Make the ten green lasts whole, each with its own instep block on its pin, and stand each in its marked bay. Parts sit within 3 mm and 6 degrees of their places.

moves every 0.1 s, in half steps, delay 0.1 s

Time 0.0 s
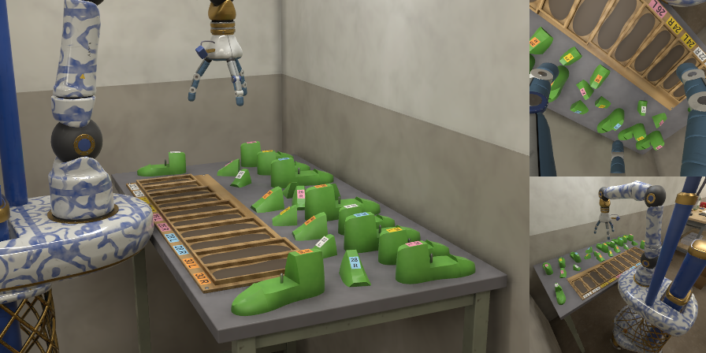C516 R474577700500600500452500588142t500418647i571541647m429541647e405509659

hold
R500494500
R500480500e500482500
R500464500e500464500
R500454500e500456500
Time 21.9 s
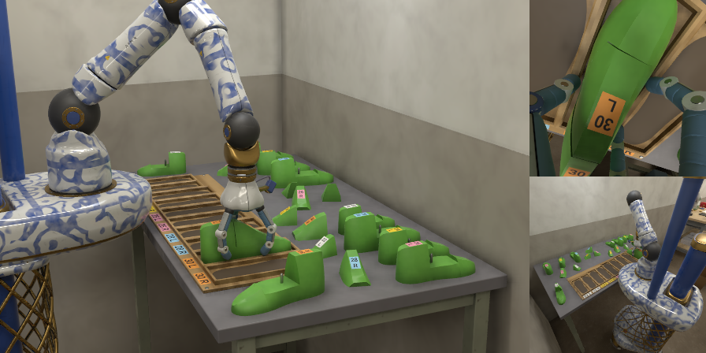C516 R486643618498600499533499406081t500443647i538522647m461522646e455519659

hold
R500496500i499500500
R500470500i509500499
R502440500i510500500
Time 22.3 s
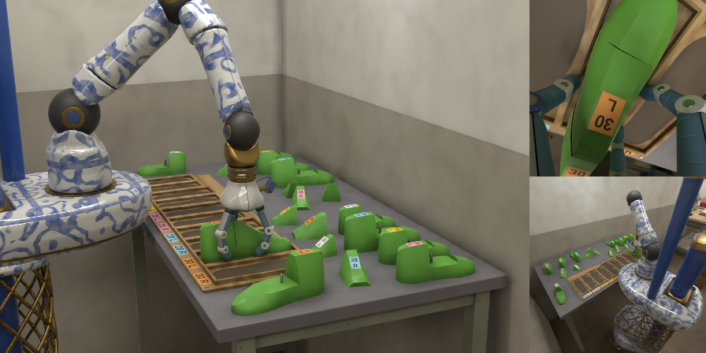C516 R486642618498600499533500406077t500443647i530522647m461522646e454518660

R514414503
R530404505500500500500i503501500
R557428510500500496500t500501500
R581460515501500494500
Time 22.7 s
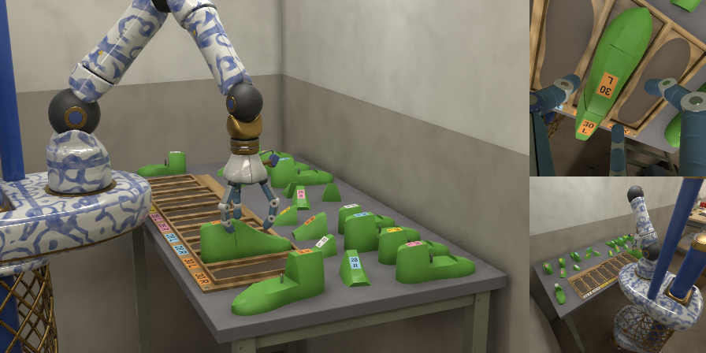C516 R491625618499600499533499406082t500443647i539522647m461522646e446512663

R600486521501500494500
R608498522501500492500
R610502522499500490500
R610502522499500488500
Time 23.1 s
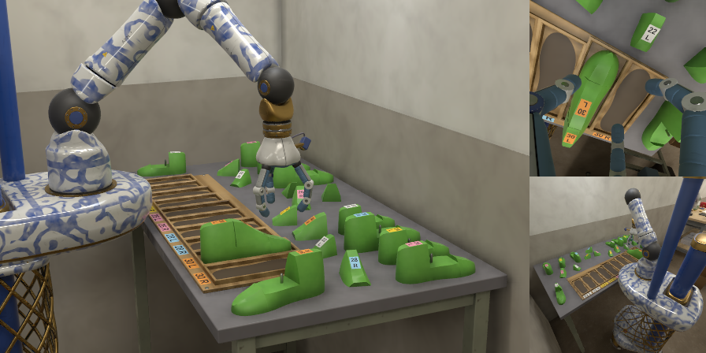C516 R512621622504600499533498405081t500444647i539522647m461522646e455520665

R610502522501500488500
R610504522501500488500e547558497
R610504522501500490500e547566495
R610502522501500490500
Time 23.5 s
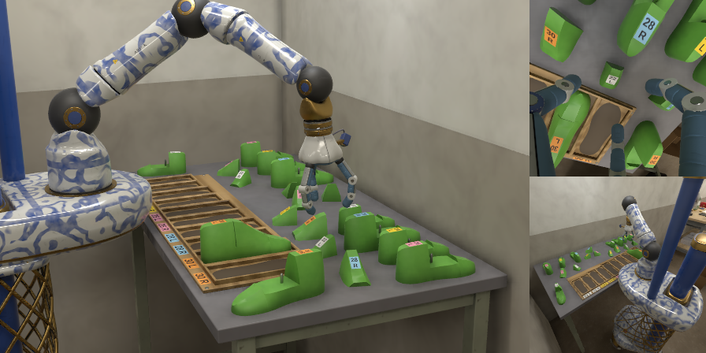C516 R536622627510599499532496405081t500444647i539522647m461522646e465533664

R602502521501500488500
R591504518501500488500
R567506513
R541506508501500494500
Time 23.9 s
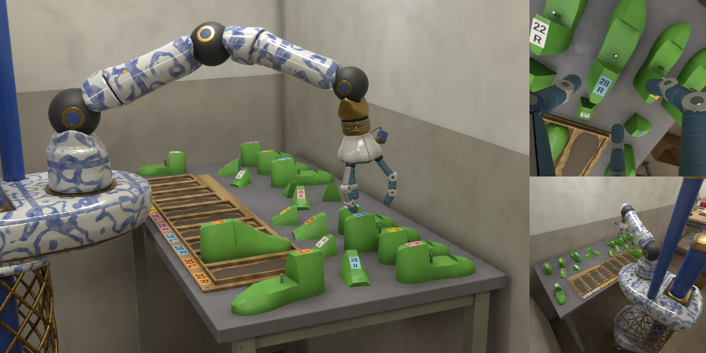C516 R555622631516599499532494405081t500444647i539522647m461522646e472544660

R520502502
R506500501
hold
hold
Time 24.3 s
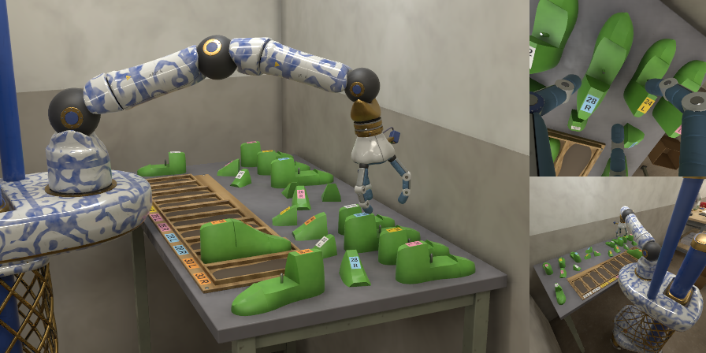C516 R561622632518598499532494405081t500444647i539522647m461522646e474549658

Rt500490500i492496500m509495500
Ri494497502m506497502
Rt500491500i494497502m506497502
Rt500493500i493496502m507496502
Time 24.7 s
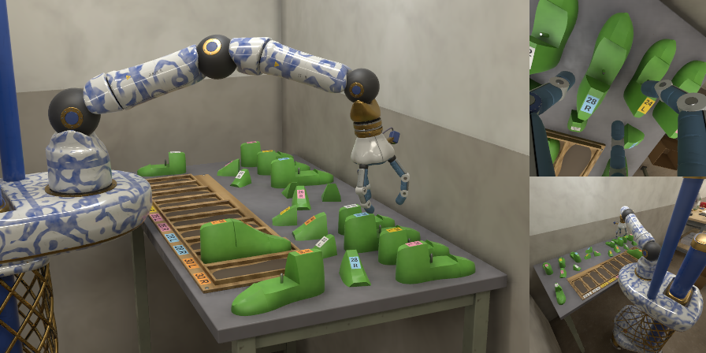C516 R561622632518598499532494405079t500435647i534520648m467519648e474549658

Rt500494500i491495500m508495500
Rt500496500i491494500m509494500
Ri490494499m510494499
Ri490494499m510494499
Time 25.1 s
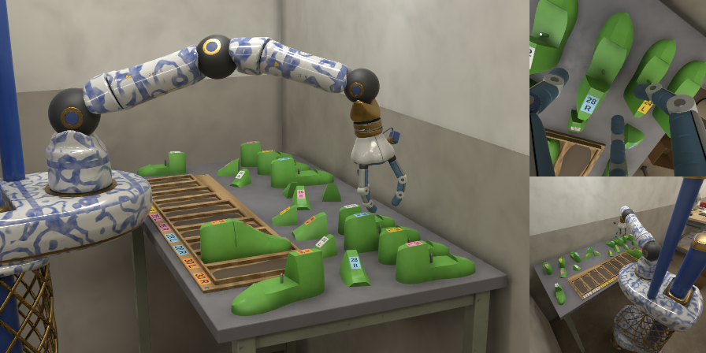C516 R561622632518598499532493405070t500429647i525514648m475514648e474549658

Ri491495498m508495498
hold
hold
R502506498500500498500t500501500m501500500
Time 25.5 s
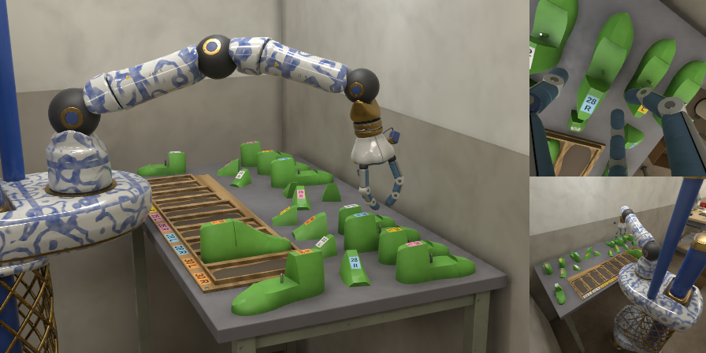C516 R561622632518598499532493405055t500429647i515509647m484509647e474549658

R502516496
R500544496
R500572498
R500580500
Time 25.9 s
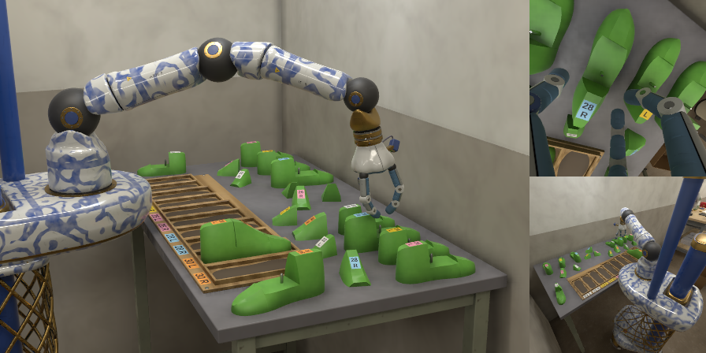C516 R561632631519598499532493405054t500430647i515509647m485509647e475552658

R500570502500502498500
R498550502
R498530504
R500512502
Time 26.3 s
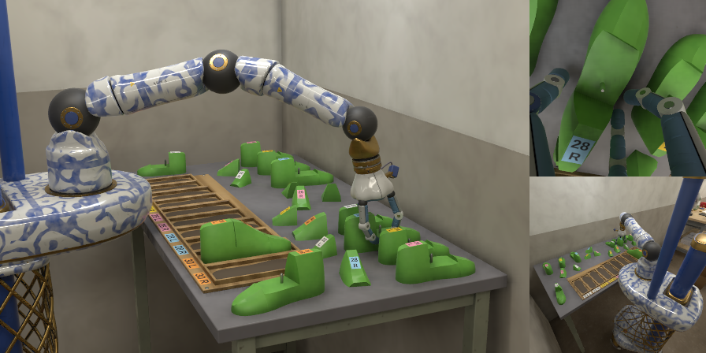C516 R561643632519598499531493405054t500430647i515509647m485509647e476557658

hold
hold
hold
Rt500524501
Rt500530501
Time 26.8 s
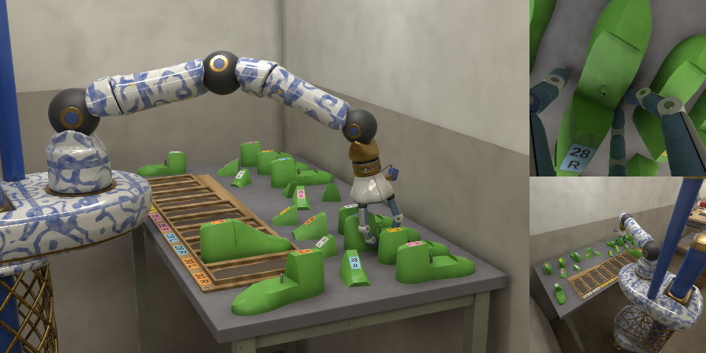C516 R561643632520598499531493405054t500431647i515509647m485509647e476557658

Rt500524502
Rt500529496
Rt500532493i500494499m500495499
Rt500532492i500489498m501490497
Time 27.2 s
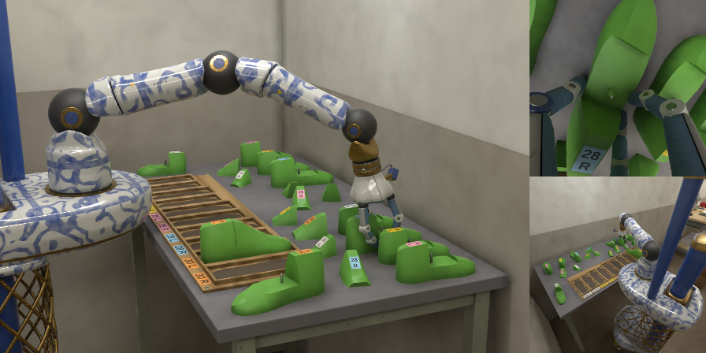C516 R561643632520598499531493405044t500454649i515516648m485516648e476557658

Rt500531491i498483497m501484496
Rt500531490i494481495m505482494
Ri492480494m508480493
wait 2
R496472500
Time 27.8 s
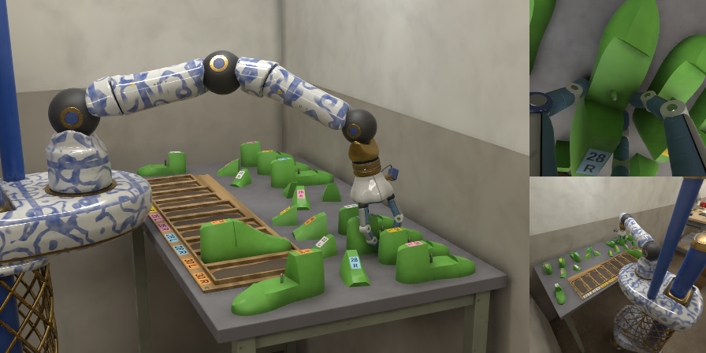C516 R561643632520598499531493405043t500454648i514516648m485516647e476557658

R490440501
R468406501
R441390502e456398534
R415404505500498502500
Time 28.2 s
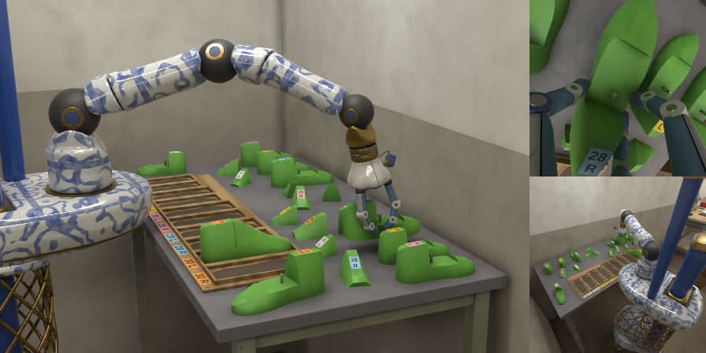C516 R556630632520598499531493405043t500454648i515516648m485516647e471542662

R395432505
R383464504498500502500
R379484503
R379494505
